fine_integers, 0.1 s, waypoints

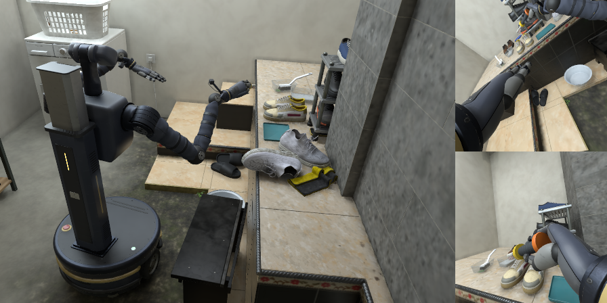R 664 -510 892, 92 -23 -31, 5 -71 70, 11, tips 16 33 124, 24 64 126, 6 54 123, -10 43 56, -22 41 51. L 604 65 817, 6 -19 -98, -32 93 -20, 30, tips 56 -104 74, 27 -144 97, 4 -153 102, -18 -145 97, -40 -123 85. Base. Camera -1064 -911 1564, 82 23 -53, 30 -95 6
66417,-50975,89217,20577,6100,13429,1123,1563,3271,12353,2386,6421,12601,554,5368,12348,-1035,4293,5561,-2194,4139,5064,60450,6511,81687,-5089,30533,-3071,2950,5581,-10391,7435,2700,-14374,9685,415,-15309,10167,-1794,-14537,9702,-3970,-12261,8509,0,0,0

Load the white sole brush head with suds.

66450,-50971,89209,20659,6162,13423,0,2234,6415,10874,1943,3336,11194,562,5227,12278,-1067,4228,5593,-2153,4138,5073,60494,6438,81676,-5090,30537,-3071,2966,5578,-10430,7445,2692,-14371,9690,413,-15375,10190,-1789,-14443,9759,-3964,-12231,8541,1301,-6,-76
